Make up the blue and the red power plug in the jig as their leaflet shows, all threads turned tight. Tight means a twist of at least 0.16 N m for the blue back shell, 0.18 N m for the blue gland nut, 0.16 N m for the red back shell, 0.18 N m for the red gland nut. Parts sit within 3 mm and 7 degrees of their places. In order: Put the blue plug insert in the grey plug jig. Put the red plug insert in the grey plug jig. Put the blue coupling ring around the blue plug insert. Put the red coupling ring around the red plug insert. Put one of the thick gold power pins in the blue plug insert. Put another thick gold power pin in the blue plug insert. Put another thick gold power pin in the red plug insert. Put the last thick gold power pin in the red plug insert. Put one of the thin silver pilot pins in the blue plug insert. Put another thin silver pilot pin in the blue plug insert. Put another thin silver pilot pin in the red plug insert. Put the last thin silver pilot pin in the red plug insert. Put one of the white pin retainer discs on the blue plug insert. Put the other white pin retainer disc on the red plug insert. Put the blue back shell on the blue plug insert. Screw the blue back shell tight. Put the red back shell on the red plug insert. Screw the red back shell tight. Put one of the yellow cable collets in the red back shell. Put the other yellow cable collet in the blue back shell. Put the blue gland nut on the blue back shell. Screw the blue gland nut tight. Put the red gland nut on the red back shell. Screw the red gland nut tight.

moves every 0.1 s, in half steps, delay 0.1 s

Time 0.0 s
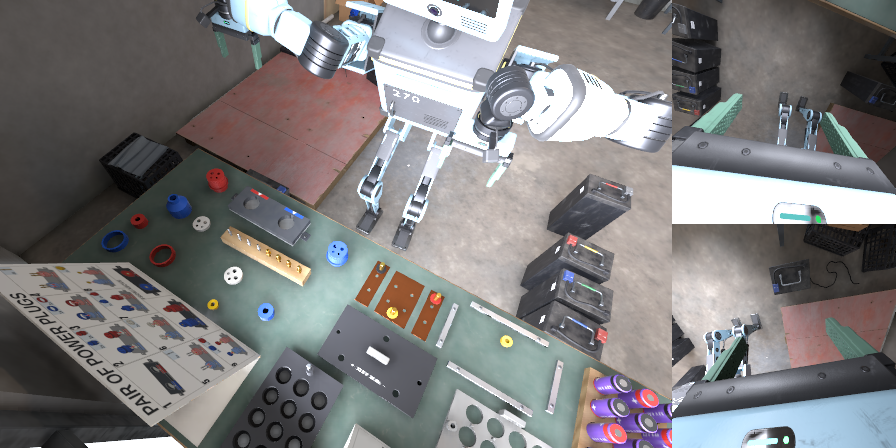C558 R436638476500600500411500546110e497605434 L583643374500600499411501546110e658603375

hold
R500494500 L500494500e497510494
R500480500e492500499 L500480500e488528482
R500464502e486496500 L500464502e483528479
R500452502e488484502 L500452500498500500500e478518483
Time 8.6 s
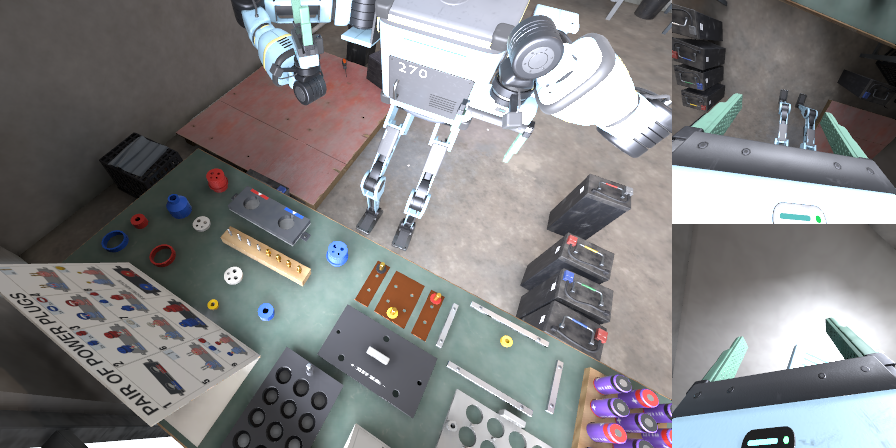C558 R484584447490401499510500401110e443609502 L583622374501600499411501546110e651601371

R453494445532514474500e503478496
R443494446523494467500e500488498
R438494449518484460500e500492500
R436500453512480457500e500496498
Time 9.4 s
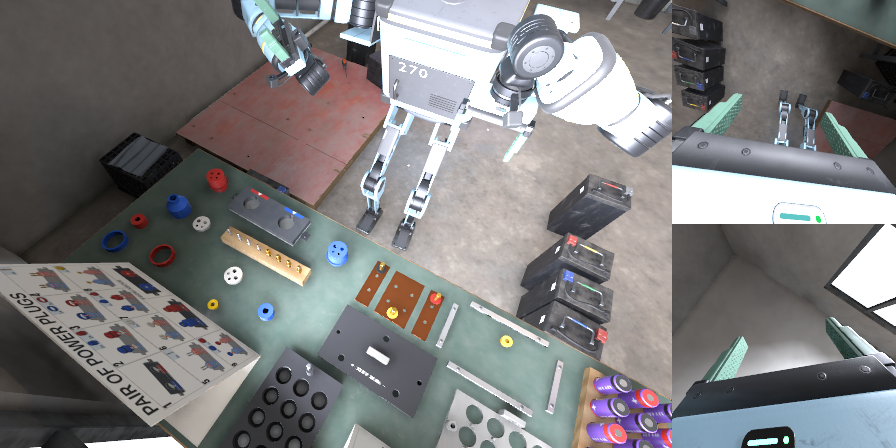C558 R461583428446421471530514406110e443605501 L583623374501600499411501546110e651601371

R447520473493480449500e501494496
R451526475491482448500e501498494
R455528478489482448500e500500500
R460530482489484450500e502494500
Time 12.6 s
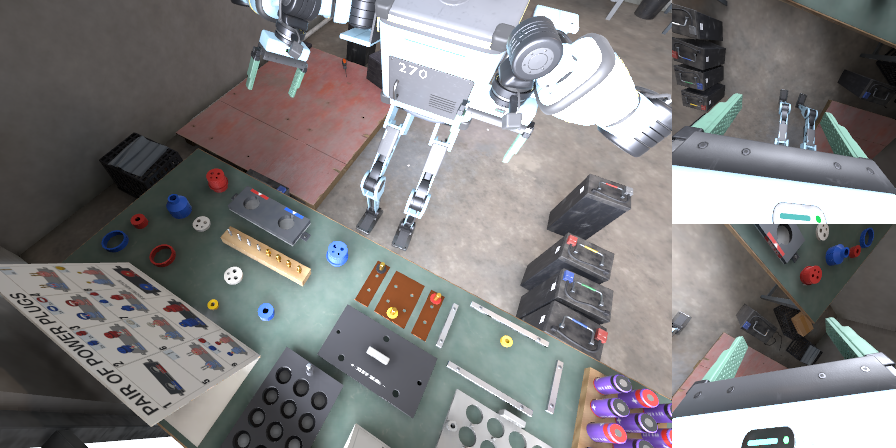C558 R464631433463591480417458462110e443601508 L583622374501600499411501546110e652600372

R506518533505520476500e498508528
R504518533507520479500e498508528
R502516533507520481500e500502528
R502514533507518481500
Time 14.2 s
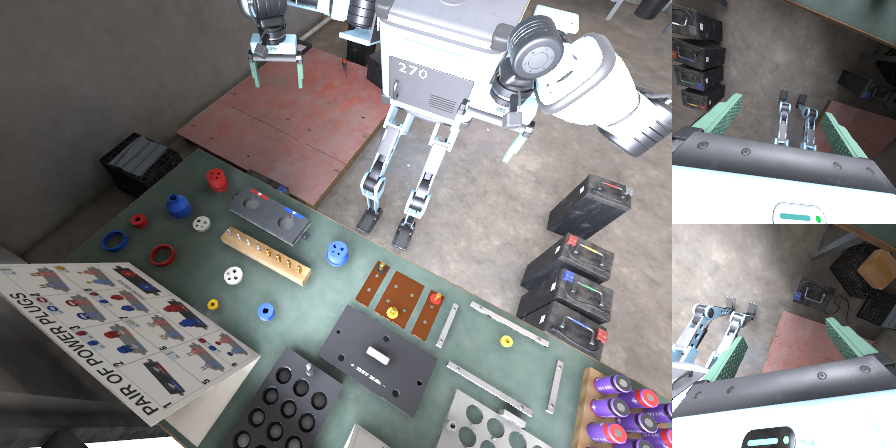C558 R466641453500600500400500498110e444605525 L583622374501600499411501546110e651601371

hold
hold
B502499500
B510498499
B520496498
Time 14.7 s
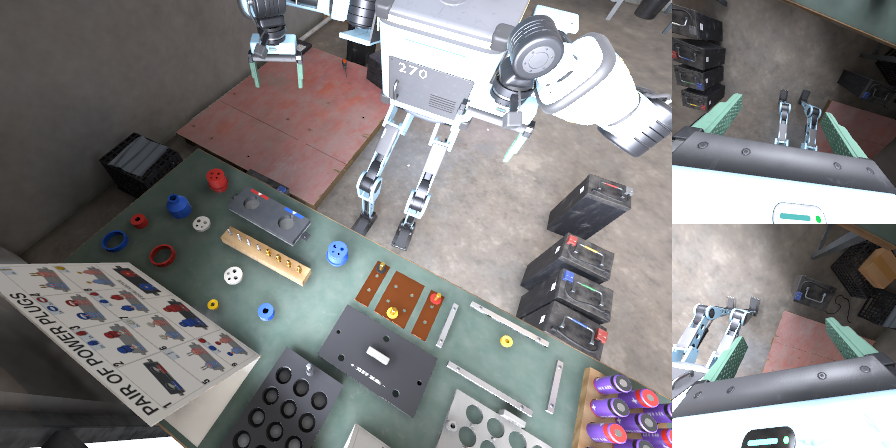C558 R465641452500600500400500499110e443605524 L582622374500600499411501546110e650601370

B531493497
B541491496
R496502497 B549489495
B555488495
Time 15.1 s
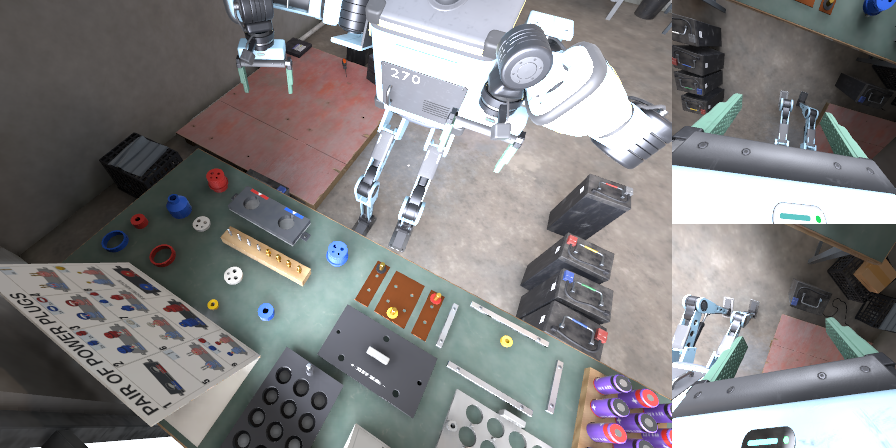C558 R455641442500600500400500500110e432605512 L572622362500600499412501547110e638601356

B560487494
B563486494
B565485494
B565485494
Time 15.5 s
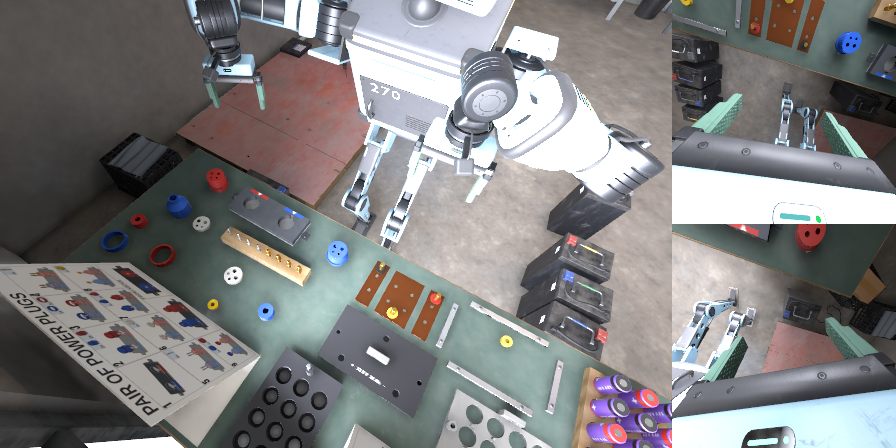C558 R437641424500600500400500501110e415605494 L552622342500600499413501549110e617601334

B562486493
B558487494
B553488495
B546490496
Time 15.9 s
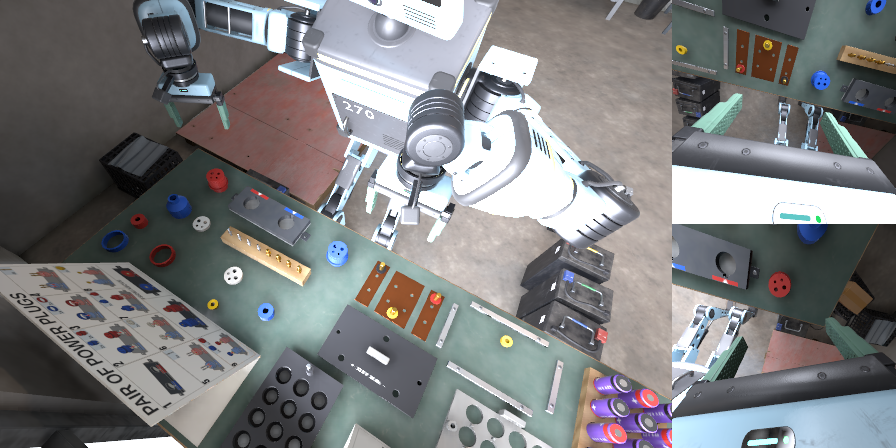C558 R418641405500600500400500503110e398605477 L531622321501600499414501550110e597601314

B538492496
B528494497
B518496498
B508498499
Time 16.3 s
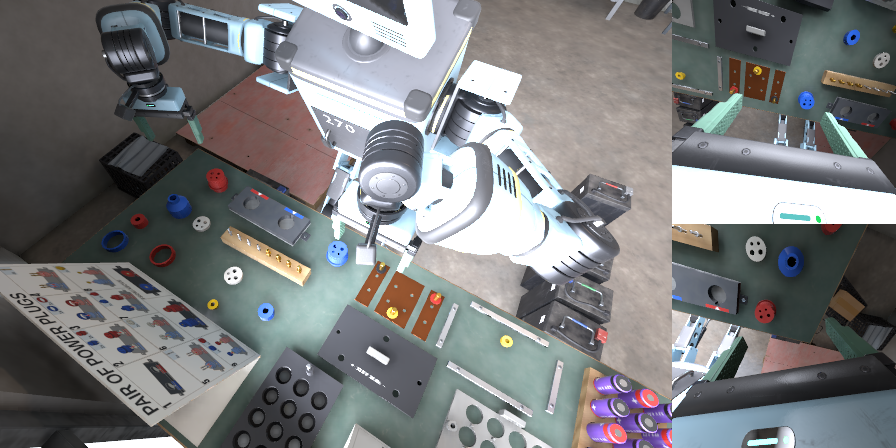C558 R406641395500600500400500504110e389605468 L519623310501600499414501551110e587601303

hold
hold
hold
hold
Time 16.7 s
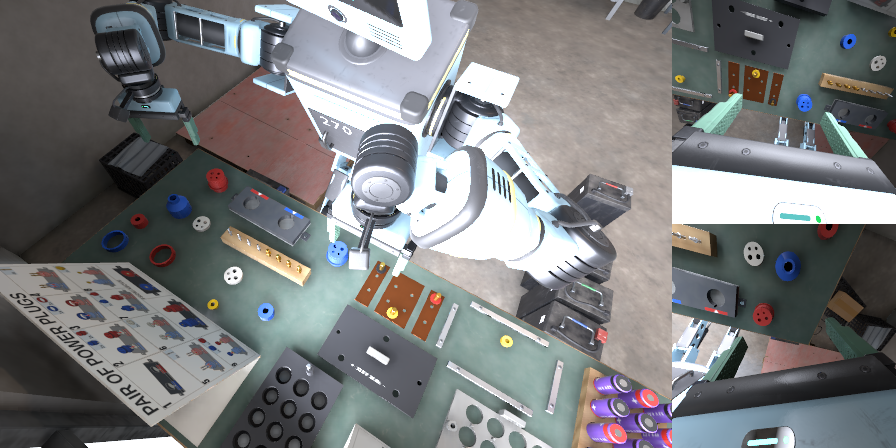C558 R406641395500600500400500504110e389605468 L518622310500600499414501551110e587601303

hold
hold
hold
L493518519500498500495e502488502
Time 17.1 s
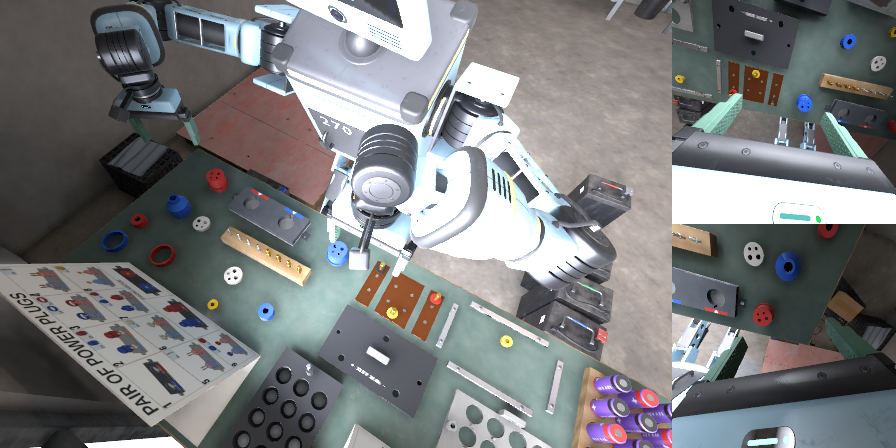C558 R406641395500600500400500504110e389605468 L518622309501600499414501551110e587601303

L487540539500496500482e505478505
L482560558500494500500e504478503
L478572572502490500484e488494500
L475582581502488500500
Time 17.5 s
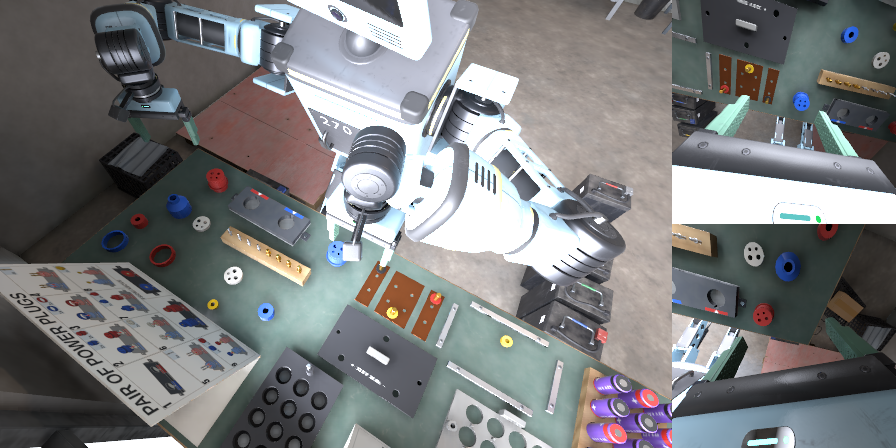C558 R406641395500600500400500504110e389605468 L515632319501600499412501548085e586598303

L473582581502488500487
L474584575502490500500
L477584565502492500500
L488572543502494500500
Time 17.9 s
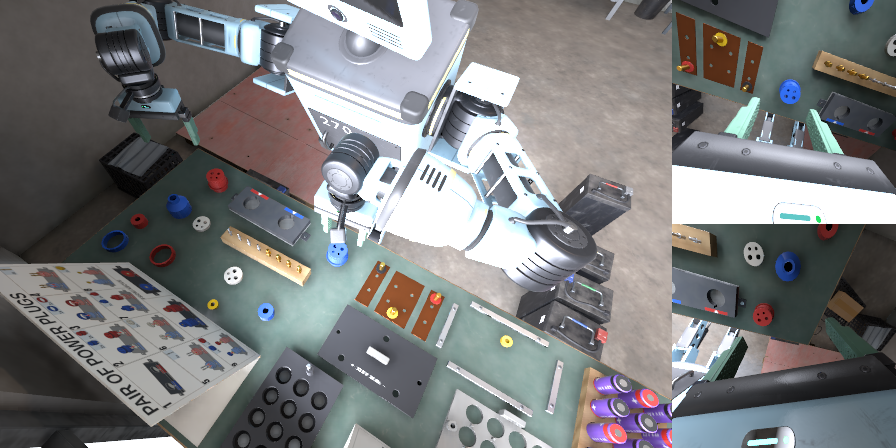C558 R406641395500600500400500504110e389605468 L509650336501600500409501541066e576605302

L496556518e492524497
L499538504
L500522500500500502497
L500510500
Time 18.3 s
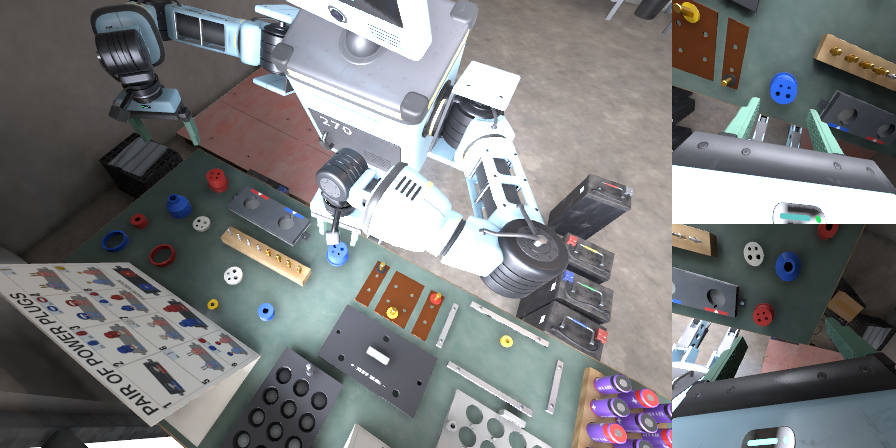C558 R406641395500600500400500504110e389605468 L508661340500600500408500539066e575609302

L500504500500500500500
hold
hold
hold
L500526498
